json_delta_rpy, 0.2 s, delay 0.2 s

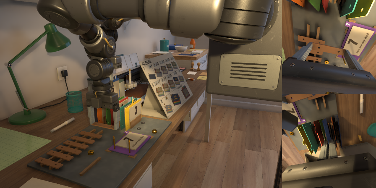R 601 -50 184, 0 0 -100, 100 7 0, 5. L 516 105 77, 1 0 -100, -100 -6 -1, 99. Base. Camera 9 701 422, 48 -83 -29, -87 -49 -2

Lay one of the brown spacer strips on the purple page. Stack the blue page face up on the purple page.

{"right": {"position": {"x": -26.0, "y": -1.9, "z": 4.7}, "rotation": {"roll": 1.2, "pitch": 6.4, "yaw": -1.8}, "grip": 0.00}, "left": {"position": {"x": -38.4, "y": 15.5, "z": -1.7}, "grip": 0.80}}
